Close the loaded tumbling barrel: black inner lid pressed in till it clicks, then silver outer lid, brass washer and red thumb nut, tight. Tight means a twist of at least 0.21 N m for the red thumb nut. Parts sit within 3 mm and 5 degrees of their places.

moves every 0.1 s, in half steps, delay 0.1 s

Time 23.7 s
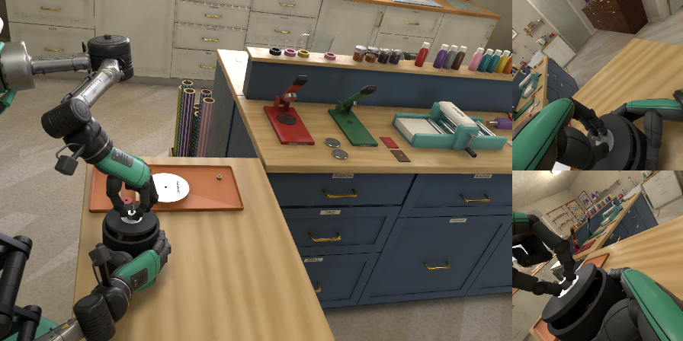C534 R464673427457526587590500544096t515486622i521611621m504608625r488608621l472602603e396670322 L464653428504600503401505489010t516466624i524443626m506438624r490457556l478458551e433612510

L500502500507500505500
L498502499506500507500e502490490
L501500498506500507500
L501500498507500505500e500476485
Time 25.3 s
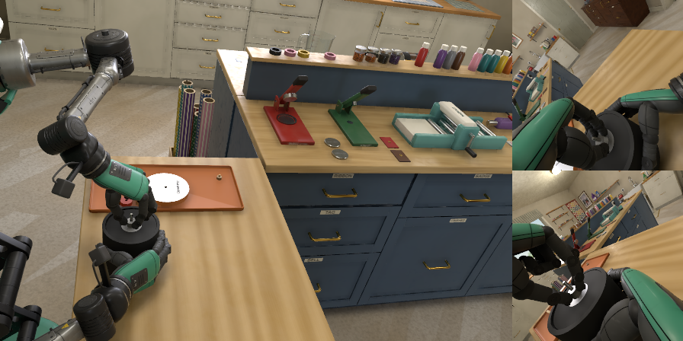C534 R464673427457526587590500544096t515486622i521611621m504608625r488608621l472602603e396670322 L464658427506599513401507490010t516467625i524444626m506439624r490457556l478458551e433607504

L497508501
hold
hold
L500504500
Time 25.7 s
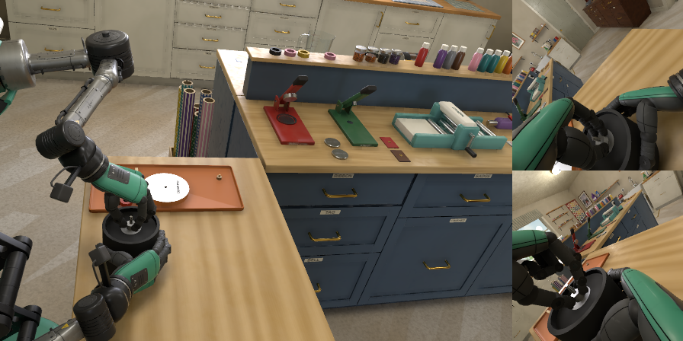C534 R464673427457526587590500544096t515486622i521611621m504608625r488608621l472602603e396670322 L464660427506599513401508490010t516466625i524444626m506439624r490457556l478458551e434608504

L500510500
L498512499
L499516502
L499520502
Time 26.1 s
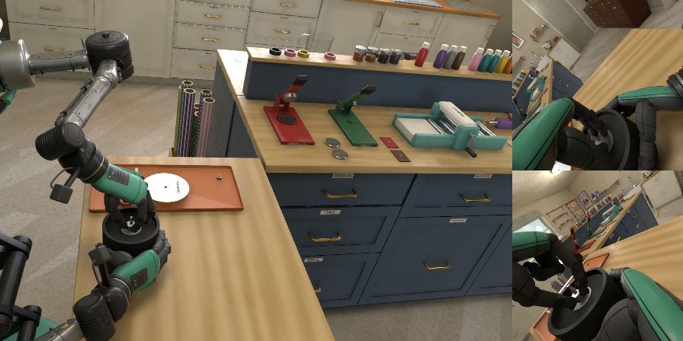C534 R464673427457526587590500544096t515486622i521611621m504608625r487608621l472602603e396670322 L464661427507599513401508490009t515466624i524445625m506438624r490457556l478458551e434608504

L499524502
Lt502489497i498506498
Rt501506501i501497501m500493501
L501516503
L501508503
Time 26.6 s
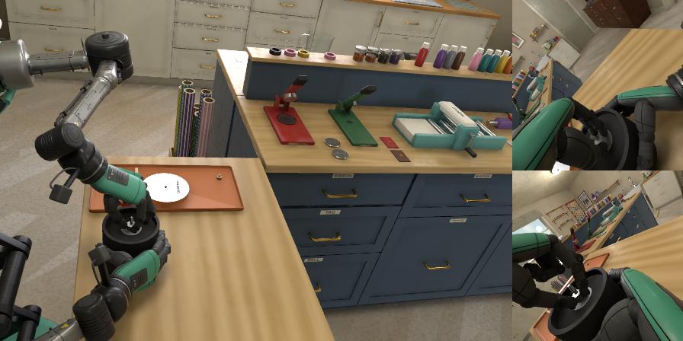C534 R464673427457526587590500544096t515487622i521611621m504609625r487608621l472602603e396670322 L464661427507599513401508490008t514464624i524444626m506437625r490457556l478458551e434608504

L501502503
R500498500 L501498503
L501496503
L501494503e497488501
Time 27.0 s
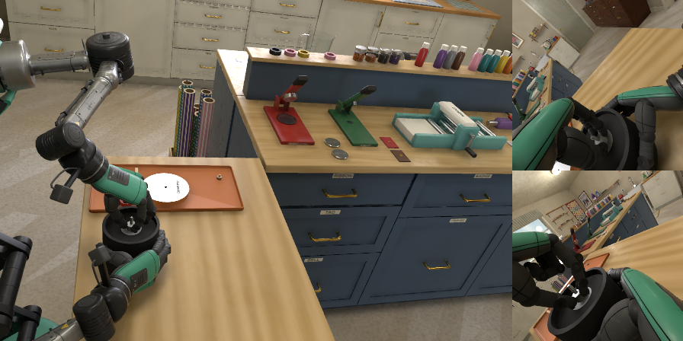C534 R464673427457526587590500544096t516487622i521611621m504609625r488608621l472602603e396670322 L464661427506599513401507490009t514465624i524444626m506438624r490457556l478458551e434608504

hold
hold
hold
Lt501494498i499503499m500502499
Rt499505501m500492501 L500496500t500501500i500501500m500501500
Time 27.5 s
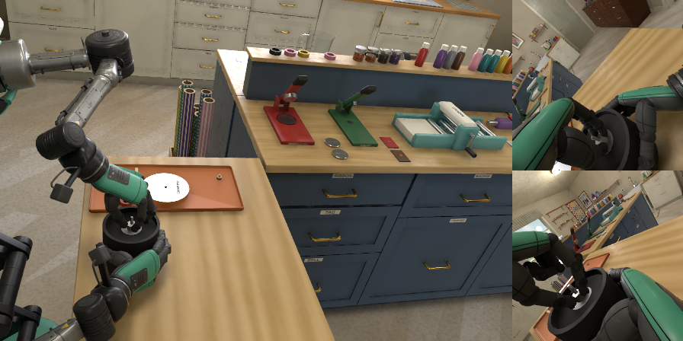C534 R464673427457526587590500544096t516487622i521611621m504609625r487608621l472602603e396670322 L464660427506599513401507490009t514465624i524444626m506438625r490457556l478458551e434607504

Li500499500m500499500
Lt500501500i500498500m500498500
Lt500501500i500497500m500497500
Lt500502500i500497500m500496500
Lt500509499i499488499m500491500r500502504l501502502
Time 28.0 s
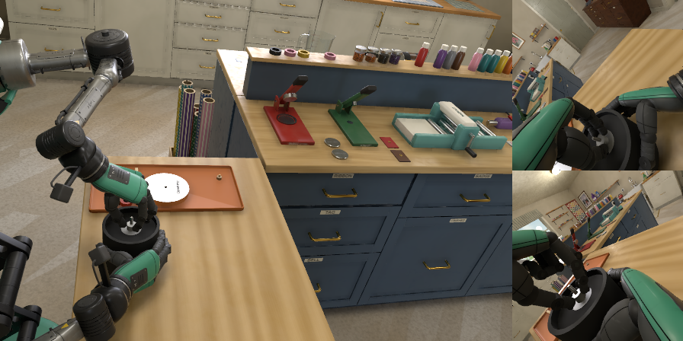C534 R464673427457526587590500544096t515487622i521611621m504608625r487608621l472602603e396670322 L464660427506599513401508490014t514468625i524442626m506436625r490457556l478458551e434607504

Lt501513499i499485499m500487500r500501503l501502503
Lt501511500i500487500r500502507l500502505
Lm500495500r500500504l500501504
Lm500501500r500500504
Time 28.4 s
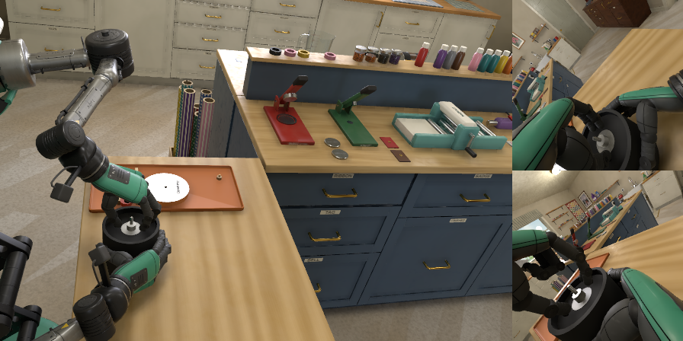C534 R464673427457526587590500544096t515487622i521611621m504608625r487608621l472602603e396670322 L464660427506599513401508490035t515477624i523429625m506425625r490458559l479460554e434607504

Lm500503501r500500502l501500502
L500492500r500500502
L500478500l501500502
L499462502r500501501l500500502
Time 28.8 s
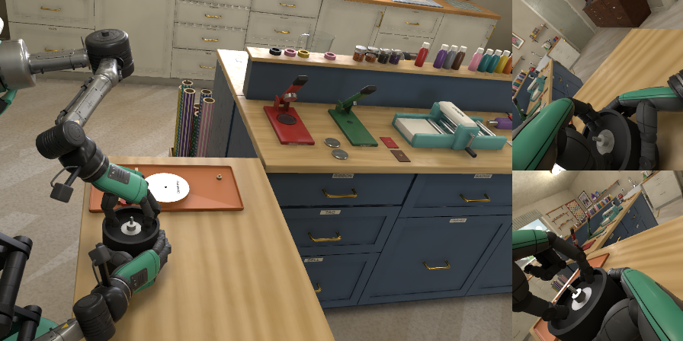C534 R464673427457526587590500544096t515487622i521611621m504608625r487608621l472602603e396670322 L464660427506599513401508490041t515481625i524425626m506425626r490459564l479461558e434607504

L497448501r500501501
L498446499r500501501
L500454500e492470499
L500472500e491470501
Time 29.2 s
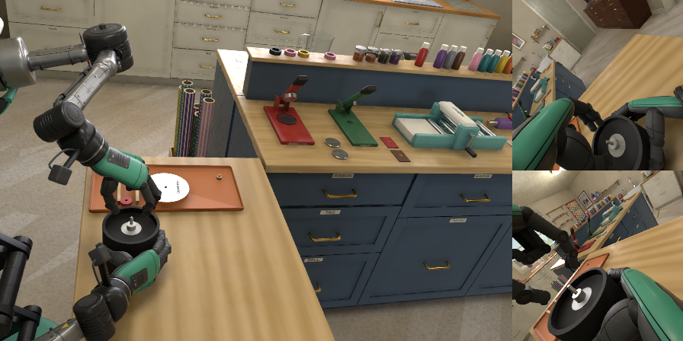C534 R464673427457526587590500544096t515487622i521611621m504608625r487608621l472602603e396670322 L464650427506599513401508490041t515481625i524425626m506425626r490460565l479461560e433603504

L500488500
hold
Ri499497501
hold
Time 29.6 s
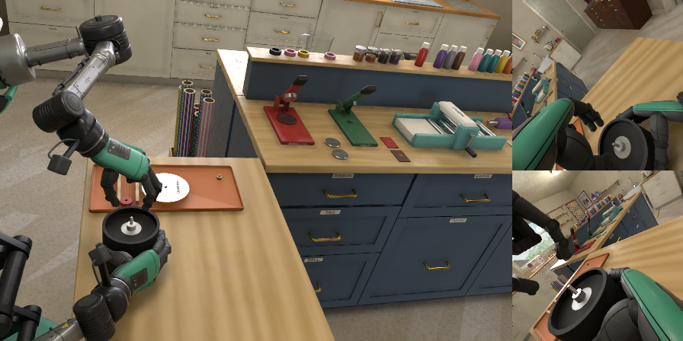C534 R464673427457526587590500544096t515487622i521611621m504608625r487608621l472602603e396670322 L464646427506599513401508490041t515481625i524425626m506425626r490460566l479461560e431599504

Lt500502500i500497500m500499500
Lt500514501i500482498m500490499r500500506l500500501
Lt500534497i499467494m499471496r498491529l501500515
Lt500546486i497458487m498461491r495457547l497479540
Lt500537484i497465484m498459485r494420534l492437538
